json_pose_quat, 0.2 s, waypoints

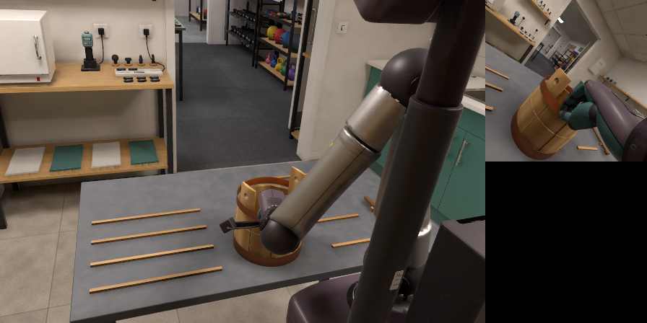R 352 145 161, 50 -21 -84, 80 -25 54, 0, tips 16 42 124, 21 55 126, 5 53 125, -12 54 121, -28 51 109. Base. Camera -364 478 729, 83 -30 -47, -31 -95 7
{"arm": {"position": [0.352, 0.145, 0.161], "rotation": [0.243, 0.778, 0.560, 0.147], "gripper": 0.000, "thumb": [0.016, 0.042, 0.124], "index": [0.021, 0.055, 0.126], "middle": [0.005, 0.053, 0.125], "ring": [-0.012, 0.054, 0.121], "little": [-0.028, 0.051, 0.109]}, "base": [0.000, 0.000, 0.000]}

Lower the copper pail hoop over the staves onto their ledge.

{"arm": {"position": [0.352, 0.145, 0.157], "rotation": [0.246, 0.778, 0.559, 0.148], "thumb": [0.014, 0.073, 0.107], "index": [0.019, 0.031, 0.113], "middle": [0.005, 0.044, 0.120], "ring": [-0.011, 0.049, 0.119], "little": [-0.027, 0.051, 0.109]}}
